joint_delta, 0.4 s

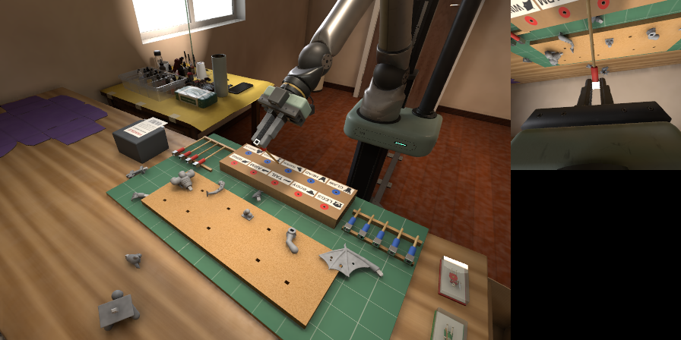R joints 14 23 2 107 13 -1 -15, 684 -141 175, 77 -16 -62, 20 98 -1, 13. Torso joints 449. Base. Camera 1122 138 491, -66 -44 -61, -56 83 0

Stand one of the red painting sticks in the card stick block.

R393476482609601235494487 B500500500
